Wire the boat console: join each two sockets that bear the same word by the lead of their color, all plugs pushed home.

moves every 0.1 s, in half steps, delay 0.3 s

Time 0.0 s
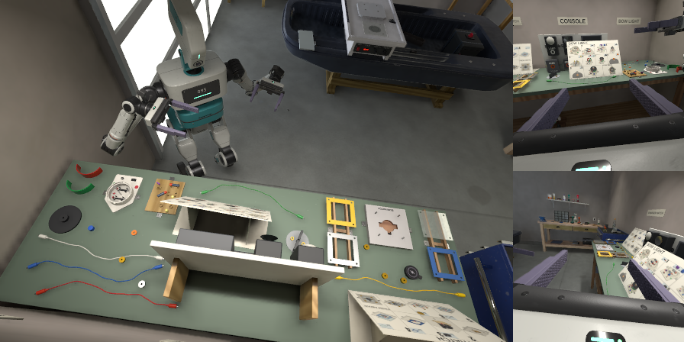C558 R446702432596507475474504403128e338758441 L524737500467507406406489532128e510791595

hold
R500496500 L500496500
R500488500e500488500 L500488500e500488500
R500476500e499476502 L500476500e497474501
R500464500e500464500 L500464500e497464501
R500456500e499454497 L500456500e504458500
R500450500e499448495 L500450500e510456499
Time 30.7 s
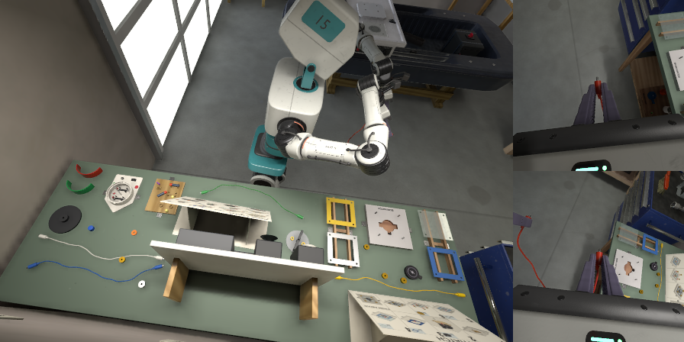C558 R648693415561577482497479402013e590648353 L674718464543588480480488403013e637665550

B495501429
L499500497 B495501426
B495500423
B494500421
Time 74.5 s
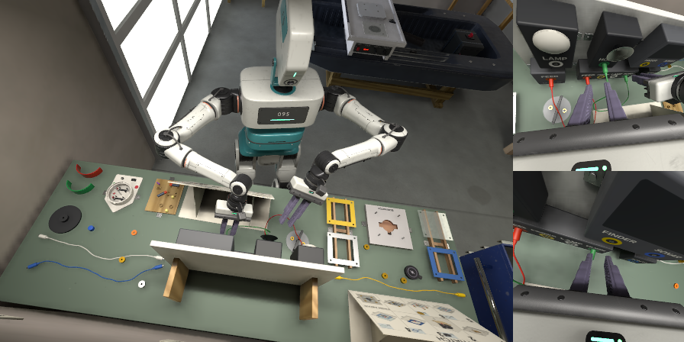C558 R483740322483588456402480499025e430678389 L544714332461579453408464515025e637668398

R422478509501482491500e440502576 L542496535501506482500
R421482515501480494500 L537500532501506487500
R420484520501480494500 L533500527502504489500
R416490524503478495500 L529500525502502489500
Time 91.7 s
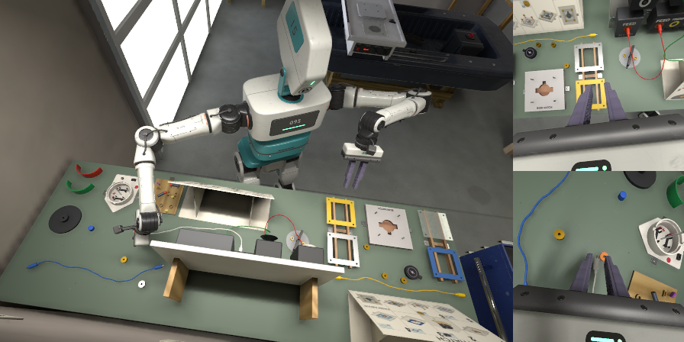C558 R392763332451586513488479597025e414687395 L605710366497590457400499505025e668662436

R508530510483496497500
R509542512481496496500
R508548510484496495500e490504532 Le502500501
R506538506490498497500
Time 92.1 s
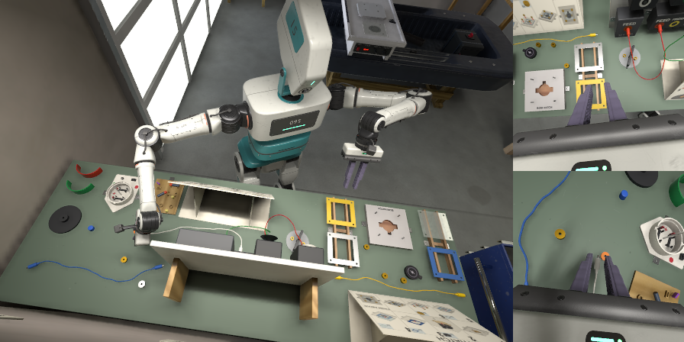C558 R392766333452587508487484598025e412686400 L606711365497590457400499505025e668662436

R504522500
R502512501
R501506498
hold
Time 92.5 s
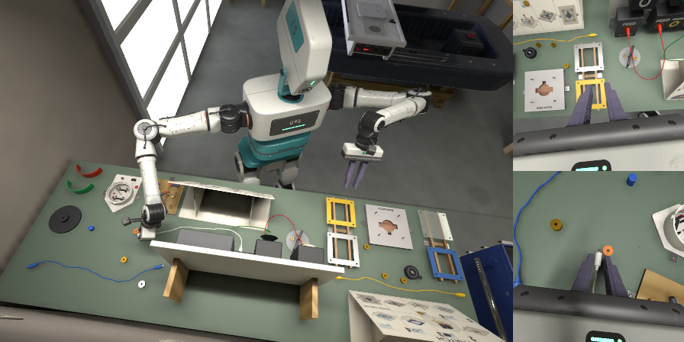C558 R394774334454589498484494599022e411687404 L605710366497590457400499505025e668662436

hold
R498502499500500500478
hold
hold
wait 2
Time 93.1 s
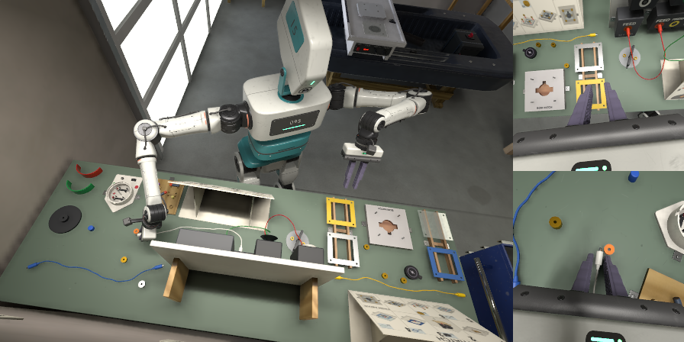C558 R394775334454589498484494599022e411687403 L606710366497590457400499505025e668662436

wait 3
R499494502501500498500
R497486501499498497500
R499470497499498497500
R503456499500496496500
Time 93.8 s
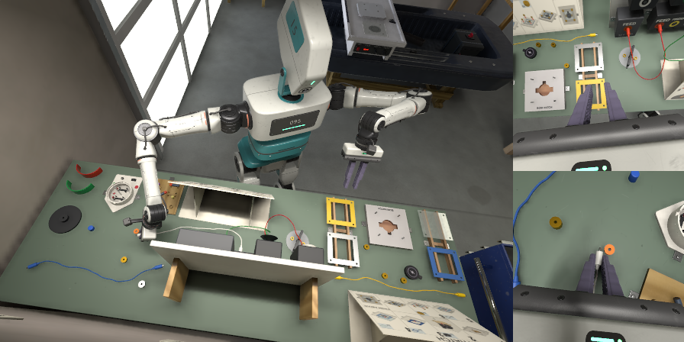C558 R394775334454589498484494599013e411687404 L606710366497590457400499505025e668662436

R512438500500494493500
R523424500498492492500
R542418500497492493500
R559420499499490495500
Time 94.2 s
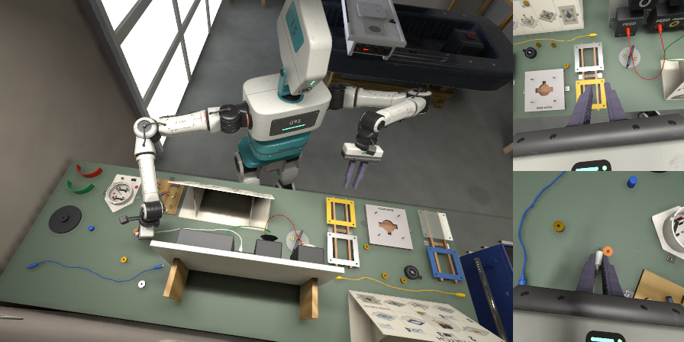C558 R394768334457590497481494598013e410686408 L605710365497590457400499505025e668662436

R573428500499490497500
R583438501499490497500
R591446501498486496500e504504486
R594452499495484497500e505504480
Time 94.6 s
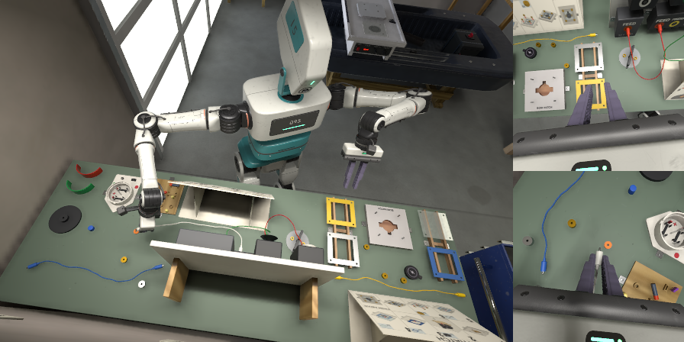C558 R405750334462592492474498597013e409686411 L605710366497590457400499505025e668662436

R597458498495484497500e506500471
R599464499496482495500e506498466
R600468500496478495500
R602472501496474495500
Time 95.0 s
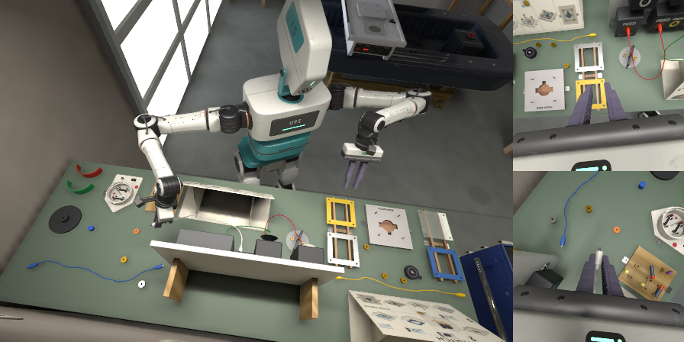C558 R425738335465592485464501593013e410686407 L605710366497590457400500505025e668662436

R604476502494472494500
R606482503496470495500
R606486503497468498500
R606488503497470498500
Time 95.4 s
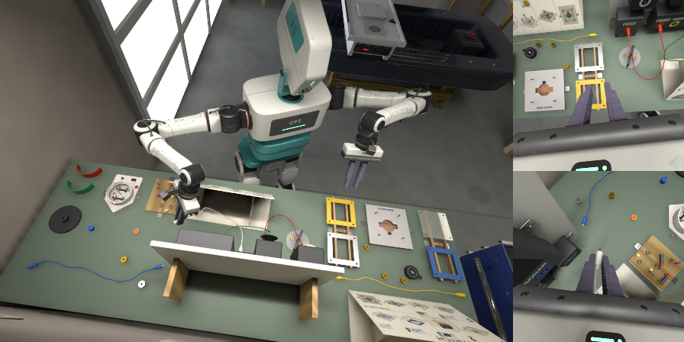C558 R447731335471592475448506585013e413685399 L605710366497590457400500505025e668662436

R608490500497472498500e535482435
R608490495497474498500
R606492492497478498500
R605494489498480499500
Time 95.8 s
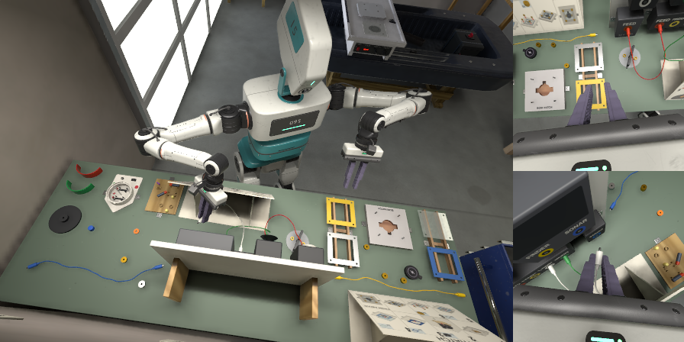C558 R471728336479592467430509571013e419682385 L605710365497590457400500505025e668662436

R605492484497482501500
R604492479496482502500
R603490473496482502500e581472439
R601490472496482502500e583460452
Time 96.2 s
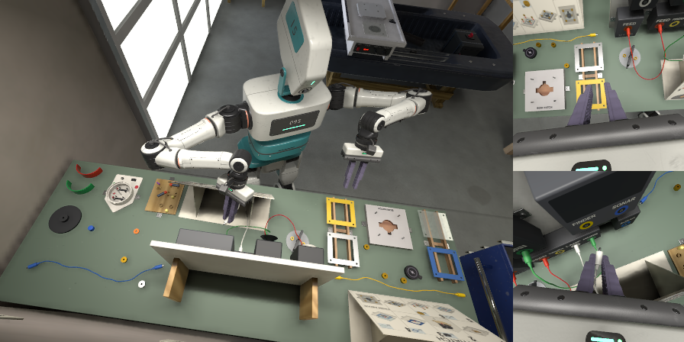C558 R494726334485591462419511557013e434678367 L605710365497590457400500505025e668662436

R599492469496482502500e579472459
R597496468496480500500e579486466
R594504468497478498500e568494473
R594512468497478498500
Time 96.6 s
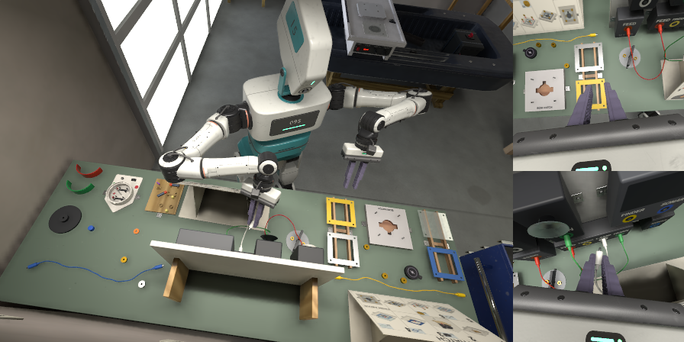C558 R517724329487590458412509546013e453672355 L605711366497590457400500505025e668662436

R595518466496476495500
R593522465497474493500
R585524467497476493500
R573522469497480493500
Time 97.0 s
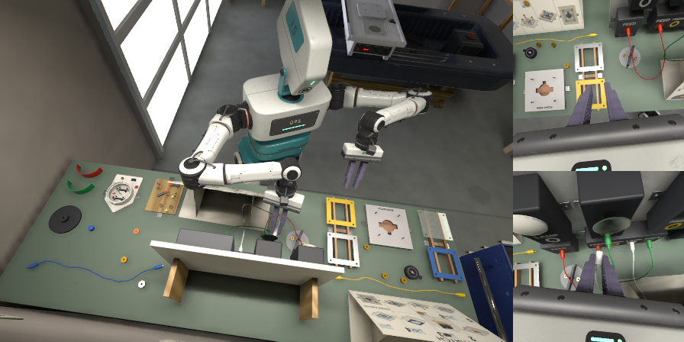C558 R539725322495589455405510531013e469672350 L605710366497590457400500505025e668662436

R552516476497486493500
R531510484498490496500
R513506494
hold
